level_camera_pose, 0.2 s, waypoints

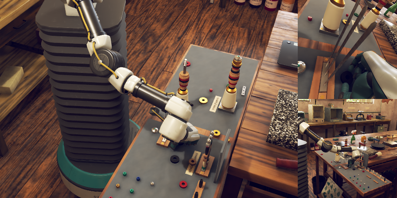R 127 1038 895, -12 99 12, 73 0 69, 16, tips 17 24 106, 18 67 107, 6 43 71, -10 40 63, -21 39 57. Base. Camera 1895, 1 67 74, 100 -1 0
R532760474488599512573500569016t500500500i500500500m500500500r500500500l500500500 B500500500

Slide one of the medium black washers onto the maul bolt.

R532753474488599513573500569000t500503499i500495498m500500497r500500497l501500498
